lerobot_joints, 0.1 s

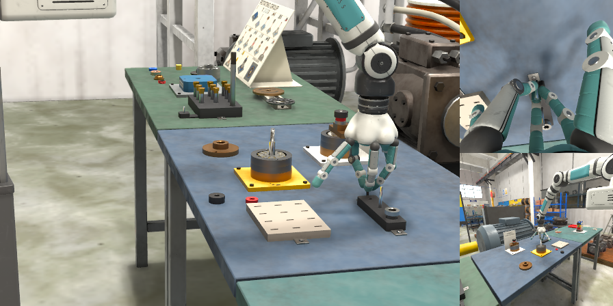R joints 21 78 66 0 36 58, 646 -227 43, 0 0 -100, 19 -98 0, 2, tips 0 -9 146, 107 -34 134, 6 7 147, -5 7 147, -107 -35 134. Torso joints 913. Base. Camera -222 -1446 542, 40 87 -29, 91 -41 2
{"j1.pos": 21.2, "j2.pos": 77.8, "j3.pos": 65.6, "j4.pos": -0.1, "j5.pos": 36.4, "j6.pos": 57.9, "grip.pos": 1, "thumb_x.pos": 0.0, "thumb_y.pos": -9.1, "thumb_z.pos": 146.3, "index_x.pos": 106.7, "index_y.pos": -34.5, "index_z.pos": 134.3, "middle_x.pos": 6.3, "middle_y.pos": 7.5, "middle_z.pos": 146.7, "ring_x.pos": -5.1, "ring_y.pos": 6.9, "ring_z.pos": 147.2, "little_x.pos": -107.1, "little_y.pos": -34.7, "little_z.pos": 134.0, "t1.pos": 913.3, "forward.pos": 0.0, "left.pos": 0.0, "turn_left.pos": 0.0}

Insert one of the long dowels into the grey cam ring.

{"j1.pos": 21.2, "j2.pos": 76.2, "j3.pos": 67.0, "j4.pos": -0.1, "j5.pos": 36.6, "j6.pos": 57.8, "grip.pos": 0, "thumb_x.pos": 0.0, "thumb_y.pos": -6.0, "thumb_z.pos": 144.4, "index_x.pos": 101.2, "index_y.pos": -32.6, "index_z.pos": 137.9, "middle_x.pos": 4.1, "middle_y.pos": 5.1, "middle_z.pos": 144.8, "ring_x.pos": -2.5, "ring_y.pos": 3.4, "ring_z.pos": 144.4, "little_x.pos": -101.5, "little_y.pos": -33.2, "little_z.pos": 137.5, "t1.pos": 913.3, "forward.pos": 0.0, "left.pos": 0.0, "turn_left.pos": 0.0}
